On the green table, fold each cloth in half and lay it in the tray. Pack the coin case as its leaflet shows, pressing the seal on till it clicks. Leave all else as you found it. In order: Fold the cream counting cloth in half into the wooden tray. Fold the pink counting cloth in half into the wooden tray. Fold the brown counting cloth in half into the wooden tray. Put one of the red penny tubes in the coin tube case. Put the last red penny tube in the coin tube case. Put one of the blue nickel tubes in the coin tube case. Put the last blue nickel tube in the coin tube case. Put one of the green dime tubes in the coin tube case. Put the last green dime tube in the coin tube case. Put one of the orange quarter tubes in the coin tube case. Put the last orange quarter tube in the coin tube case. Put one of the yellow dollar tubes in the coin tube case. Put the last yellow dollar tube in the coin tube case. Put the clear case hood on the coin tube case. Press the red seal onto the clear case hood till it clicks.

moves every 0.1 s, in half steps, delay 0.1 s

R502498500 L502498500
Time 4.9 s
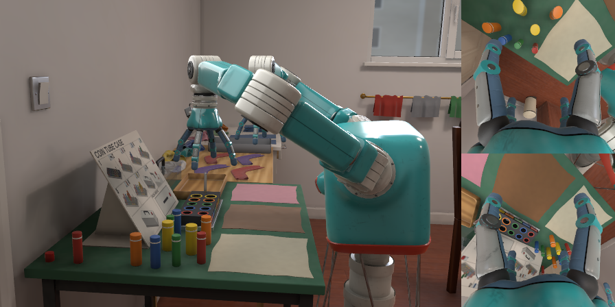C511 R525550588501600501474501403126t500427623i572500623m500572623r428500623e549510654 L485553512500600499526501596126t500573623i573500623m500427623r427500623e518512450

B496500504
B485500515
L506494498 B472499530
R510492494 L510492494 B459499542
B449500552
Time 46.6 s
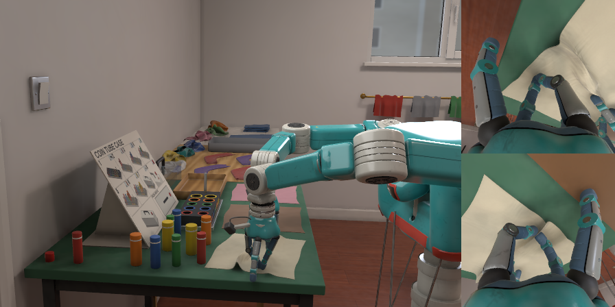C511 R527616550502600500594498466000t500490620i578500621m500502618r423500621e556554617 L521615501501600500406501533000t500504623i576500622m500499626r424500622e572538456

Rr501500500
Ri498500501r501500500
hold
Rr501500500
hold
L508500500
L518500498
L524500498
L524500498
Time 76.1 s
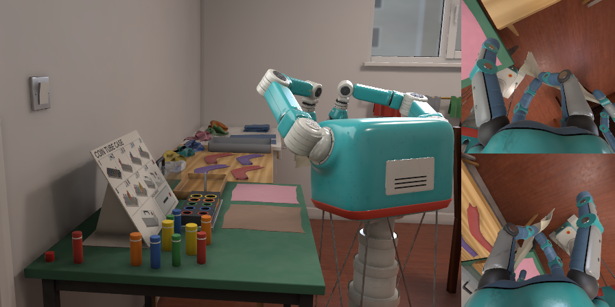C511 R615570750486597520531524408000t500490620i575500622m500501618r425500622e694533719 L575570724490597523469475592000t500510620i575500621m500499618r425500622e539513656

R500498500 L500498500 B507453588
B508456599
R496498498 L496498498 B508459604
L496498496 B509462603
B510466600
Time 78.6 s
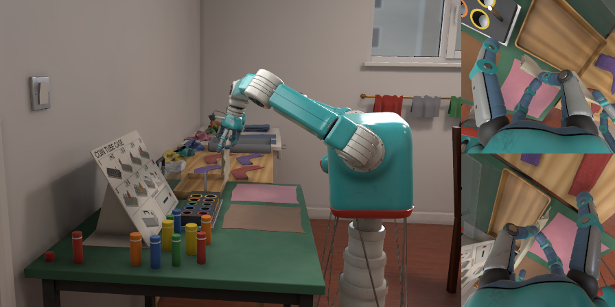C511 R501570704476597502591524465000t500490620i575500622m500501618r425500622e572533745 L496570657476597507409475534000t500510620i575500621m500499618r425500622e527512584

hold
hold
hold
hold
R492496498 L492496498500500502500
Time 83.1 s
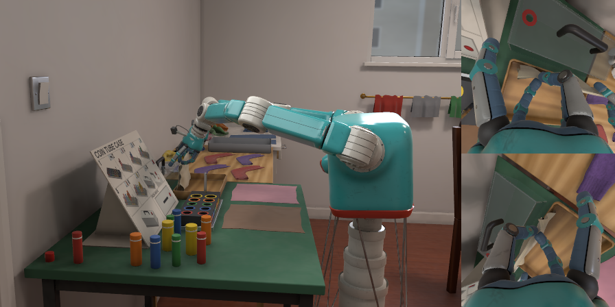C511 R459585705460591504586539466000t500490620i575500622m500501618r425500622e552544716 L455585658452587514424451544000t500510620i575500621m500499618r425500622e522533591

R504510502 L504514500
R504510500 L506514498
R506510500 L506512498
R508510500500500498500 L506508498498500498500
R508508500500500496500 L508508498498500496500
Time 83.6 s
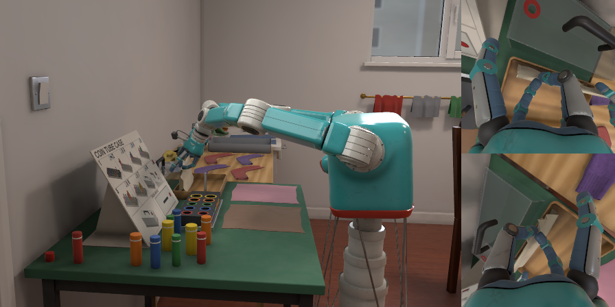C511 R460589705461592504586538466000t500490620i575500622m500501618r425500622e552546717 L456590658453587514424452544000t500510620i575500621m500499618r425500622e521534591

R508506498500500496500 L510508498
R510506498500500496500e504496504 L510508498500500496500
R514506500500500496500 L512508498498500496500
R516504500500500496500 L516506498498500496500
R518506498500500496500 L518504498
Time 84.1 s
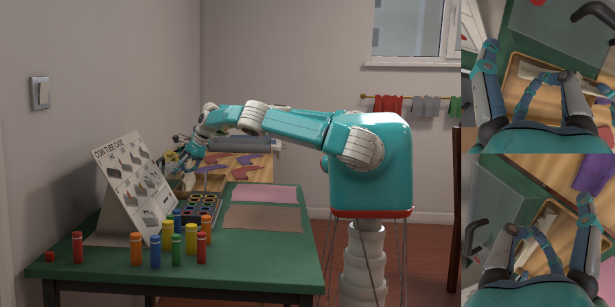C511 R462592705464593504587535466000t500490620i575500622m500501618r425500622e553546718 L458593658457589513422456545000t500510620i575500621m500499618r425500622e521536591

R518506498498500496500 L518504498500500496500
R520504498 L520504498
R520504498500500496500 L520504498498500496500
R518502500 L516500498
R512500498500500498500 L514500498500500498500
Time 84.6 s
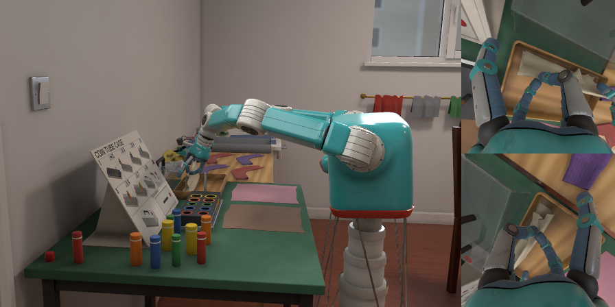C511 R467594705468595503589532466000t500490620i575500622m500501618r425500622e555547723 L463595657459591512421459545000t500510620i575500621m500499618r425500622e520534589

R508498500 L508498498
hold
hold
hold
hold
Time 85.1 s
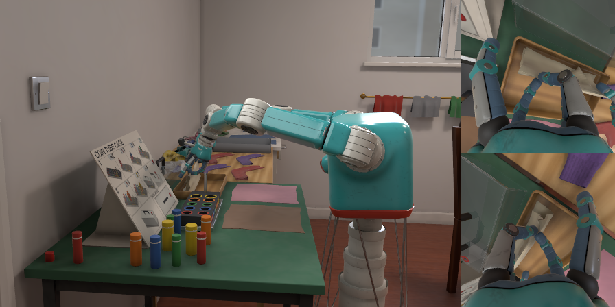C511 R469595705469595503589531466000t500490620i575500622m500501618r425500622e555547724 L465596657460591512421459545000t500510620i575500621m500499618r425500622e520534588

hold
hold
R506500500500500498500 L506500498498500498500
R510504498 L510504498
R514506498500500496500 L516506498498500496500
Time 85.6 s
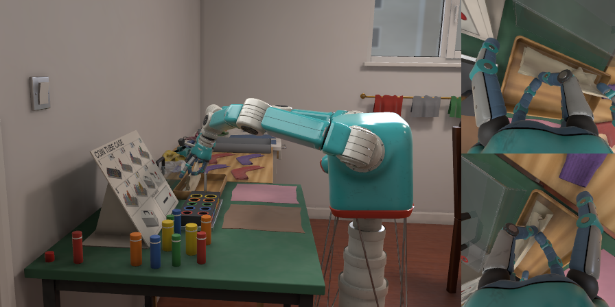C511 R469595704469595503589530466000t500490620i575500622m500501618r425500622e555547724 L465596657461591511420460545000t500510620i575500621m500499618r425500622e520534589

R516508498500500494500 L518508498498500494500
R518508498498500494500 L518508498498500494500
R518510498498500494500 L520510498498500494500
R518510498 L520508498500500494500
R518510498500500494500 L518508498500500494500
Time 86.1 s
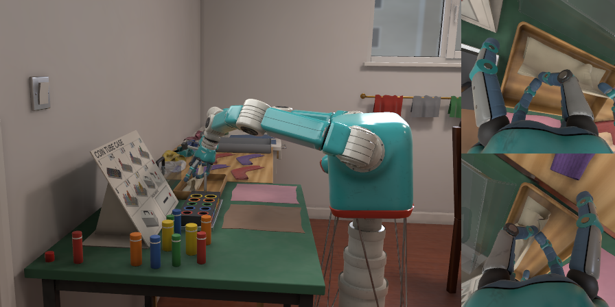C511 R474598704474597502591525466000t500490620i575500622m500501618r425500622e556548726 L470599657466593510418465546000t500510620i575500621m500499618r425500622e520534588

R518510498500500494500 L518508498498500494500
R518510498500500494500 L518508498498500494500
R518510500498500494500 L516506498498500496500
R518508498498500494500 L516506498498500496500
R518510498500500494500 L518506498498500496500
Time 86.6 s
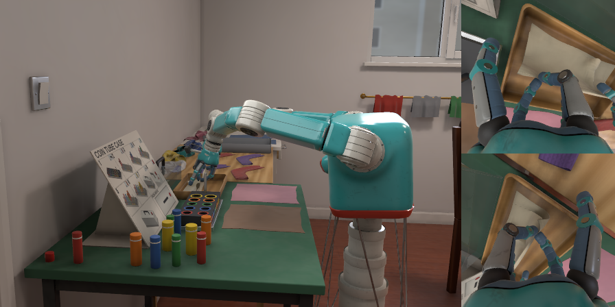C511 R478602704479598502592520466000t500490620i575500622m500501618r425500622e557550728 L474602656470595509417470546000t500510620i575500621m500499618r425500622e519535588

R518510498500500494500 L518506498500500496500
R518510498500500494500 L516506498500500496500
R518510498500500494500 L514506498498500496500
R518510498498500494500 L516506500498500496500
R516510498498500494500 L516506500498500496500
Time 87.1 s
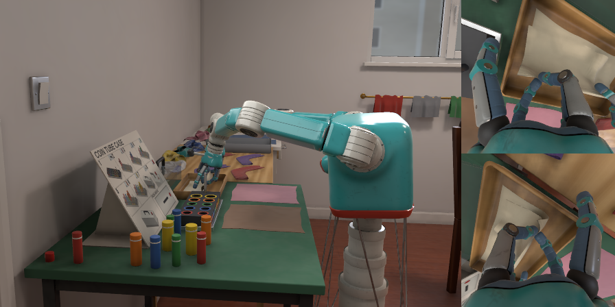C511 R483605703485599502593515466000t500490620i575500622m500501618r425500622e558552730 L478605656474596507416474547000t500510620i575500621m500499618r425500622e519536587

R514508498500500496500 L512504498
R510506498500500496500 L508502498500500498500
R506502500
L504498500
R502496500
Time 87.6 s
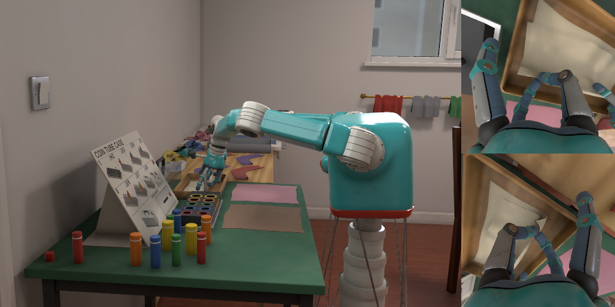C511 R485608703488599501593511466000t500490620i575500622m500501618r425500622e559553731 L480606656476597507415476547000t500510620i575500621m500499618r425500622e519536587

hold
hold
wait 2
R500496498
hold
hold
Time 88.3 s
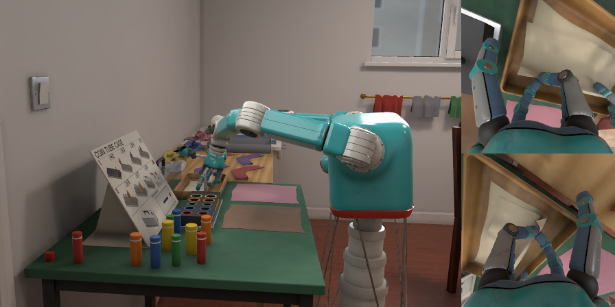C511 R485608703488599501593511466000t500490620i575500622m500501618r425500622e559553731 L480606656476597507415476547000t500510620i575500621m500499618r425500622e519536587

hold
Rt500526477i501500499m500469463r499500500 Lt500486491i501500500m500517486r498500499
Rt500515489i509500495m500482483r492500496 Lt500495496i509500496m500505495r491500496
Rt500497500i516500490m500507501r485500491 Lt500506501i513500493m500488503r484500491
Rt500489503i515500490m500519505r485500491 Lt500511503i515500491m500481505r485500491
Rt500488504i511500492m500522506r489500492 Lt500511504i513500491m500479506r489500492
Ri507500495r493500495 Lt500507502i510500493m500487503r491500493
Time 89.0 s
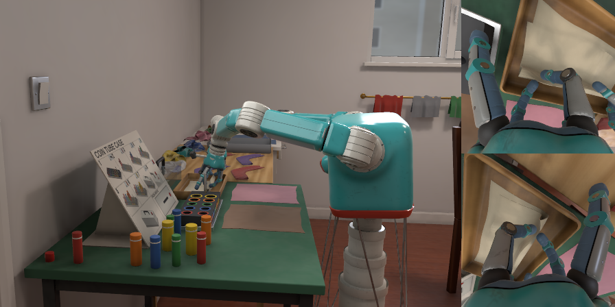C511 R485608703488599501593511466005t500487620i587500615m500506618r413500615e558553731 L480606656476597507415476547010t500514621i587500616m500491620r412500615e519536587

Rt500497501m500508502r494500495 Lm500495501
Ri503500498m500501501r496500497
Ri502500498
Rr499500499 Lt500499500i502500498
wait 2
R504482504t500493500m500508500 L502484504t500509500m500492500
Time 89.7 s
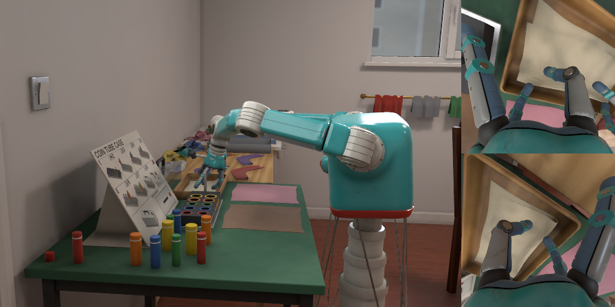C511 R485608703488599501593511466028t500479623i596500609m500521623r404500609e558553731 L480606656476597507415476547028t500521623i595500610m500479623r403500608e519536587

R504464510t500487500m500514500 L504468508t500514500m500487500
R506448514 L510454512
R510440514500498502500 L512446512
R514440512e512466516 L518446512500498498500
R522448508500500500500e512468516 L526450508500496496500
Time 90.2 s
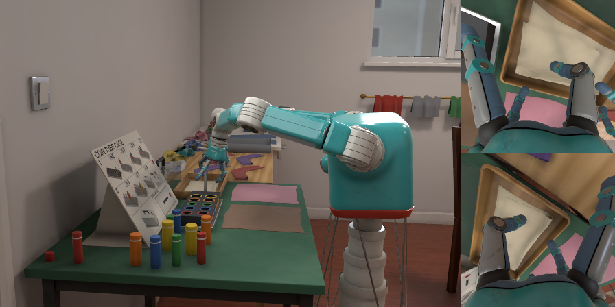C511 R486600705488599501593511466051t500467623i596500608m500532623r404500608e560548733 L481599658476597507415476547051t500533623i595500610m500468623r403500608e520532589

R538452502500500498500 L540454502500496496500
R552456498 L552454496500496496500
R562464491500500498500 L562464491500496494500
R564474487500500496500 L562474487500494494500e506466484
R562490485500500494500 L560488486498494492500e508470488
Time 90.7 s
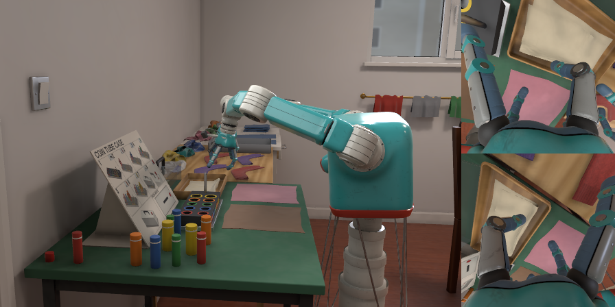C511 R497586706488599501594511467055t500466623i596500608m500534623r404500608e566541740 L493586658480598506412479544055t500534623i595500610m500466623r403500608e522523586

R560498484498500494500 L558498484496494488500e504482488
R562504481498500494500 L560504484496494488500e498494488
R564508481500500494500 L560508482498494488500e498492484
R564510481500500494500 L562512481498494488500e498494488
R562512481500500492500 L560512482496494488500
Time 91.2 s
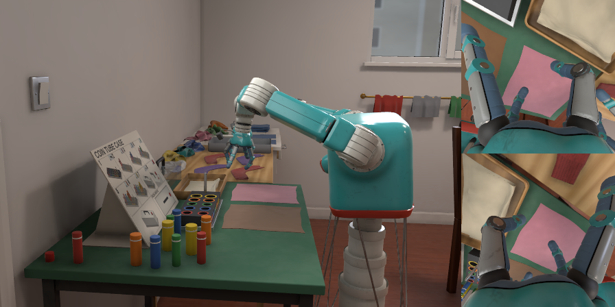C511 R514587701493600501594507467055t500466623i596500608m500535623r404500608e573541747 L509587654489599503409488539055t500534623i595500610m500466623r403500608e523518582

R560516482498500492500 L556514484496494486500
R558518484498500494500 L554516484498494488500
R554520484500500496500e514504514 L552520486498496492500
R550526486e514502512 L548526486498498494500
R546536490500500498500 L544536488
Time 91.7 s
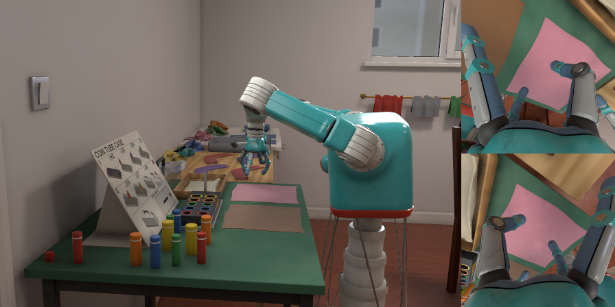C511 R530592697499600500594501466055t500466623i596500608m500535623r404500608e578542752 L524591650499600500406499534055t500534623i595500610m500466623r403500608e522518580

R544542494 L538542490
R536538496 L532538492
R526530498 L524530494
R512516498 L512516496
hold
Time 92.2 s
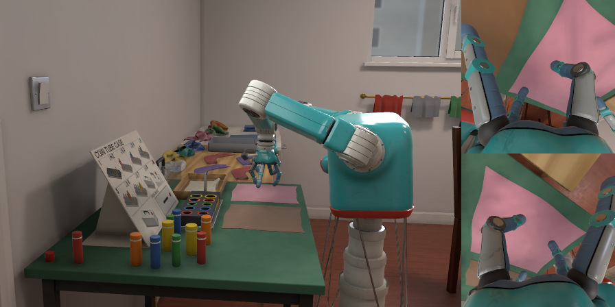C511 R540602695499600500594501466055t500466623i596500608m500535623r404500608e582546755 L533602647500600500406500534055t500534623i595500610m500466623r403500608e522521582

hold
R502496500
hold
hold
hold
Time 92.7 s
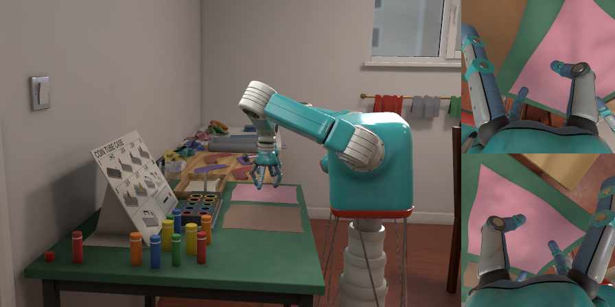C511 R540603695500600500594500466055t500466623i596500608m500535623r404500608e582546755 L534603647500600500406500534055t500534623i595500610m500466623r403500608e522521582

L500498500
hold
hold
hold
R502506500 L502506500
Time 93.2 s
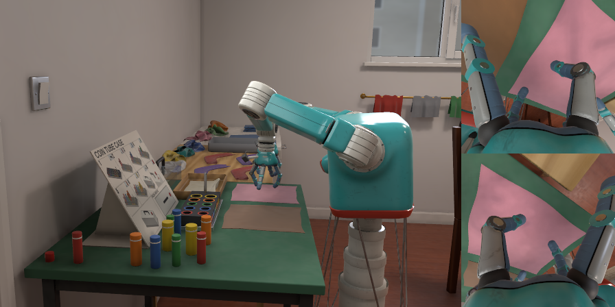C511 R540603695500600500594500466055t500466623i596500608m500535623r404500608e582546755 L534603647500600500406500534055t500534623i595500610m500466623r403500608e522521582

R502516502 L502514502
R502524502500500498500 L502524504
R502530502 L502530504
R502534502 L504532504
R502532502498502500500 L502532506500500498500
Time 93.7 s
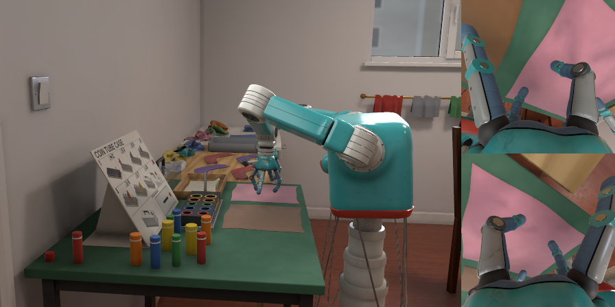C511 R540608696501600500594499466055t500466623i596500608m500535623r404500608e582549755 L534608648500600500406500534055t500534623i595500610m500466623r403500608e521524584

R502526502 L502526504
R502520502500500498500 L502518502
L504508502
R502500500
hold
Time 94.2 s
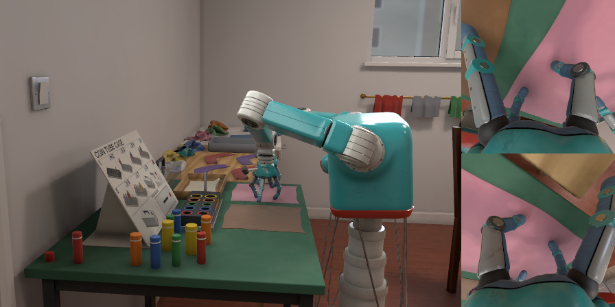C511 R541615696502600500594498466055t500466623i596500608m500535623r404500608e582553755 L534615649501600500406501534055t500534623i595500610m500466623r403500608e520528586

hold
L500498498
R502498500
R502500500 L502500500
L502500500
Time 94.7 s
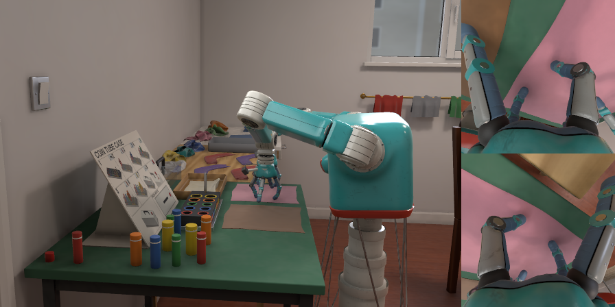C511 R541615696502600500594498466055t500466623i596500608m500535623r404500608e582553755 L534615649501600500406501534055t500534623i595500610m500466623r403500608e520528586

R502500500 L502500500
R500500498 L502500498
hold
R502498500
L500498500
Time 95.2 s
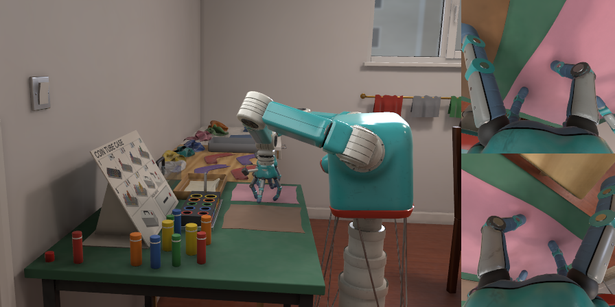C511 R540615696502600500594498466055t500466623i596500608m500535623r404500608e582553755 L534615649501600500406501534055t500534623i595500610m500466623r403500608e520529586

hold
hold
hold
Rm500499499 L502500500
R502500500t500499500
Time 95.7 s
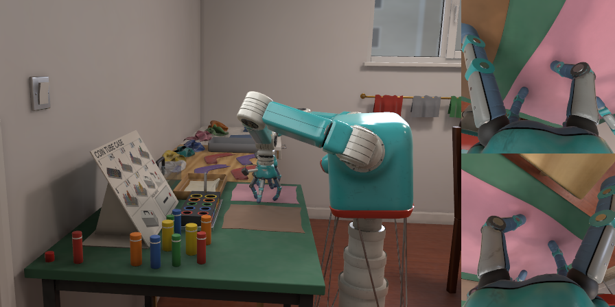C511 R541615696502600500594498466055t500466623i596500608m500535623r404500608e582553755 L534615649501600500406501534054t500534623i595500610m500466623r403500608e520529586

Lt500500501
Rm500501500
hold
L502502500
Rt500500501
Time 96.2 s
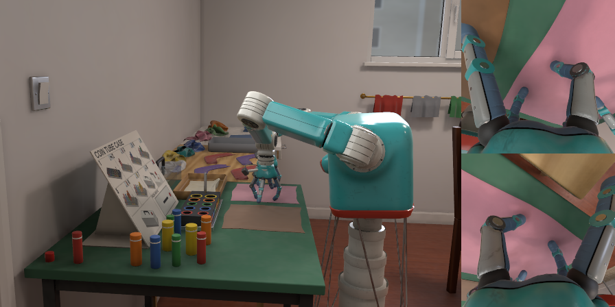C511 R541616696501600500594499466055t500466623i596500608m500534623r404500608e582553755 L534615649501600500406501534054t500534623i595500610m500466623r403500608e520529586

Lt500501500
hold
hold
Rt500508500m500492501 Lt500491500i501500499m500508500
Rt500513500m500489501 L502500498t500488500m500511500
Rt500513499m500488500 Lt500488500m500512500
